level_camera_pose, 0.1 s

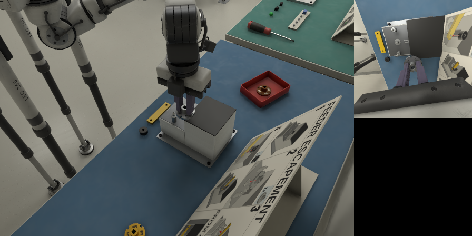R -8 493 463, 0 100 0, 87 1 -50, 18. Camera 660, -4 75 66, 100 5 0
R498623366500600500587501450018

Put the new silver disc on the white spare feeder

R497628378499600500583501444009
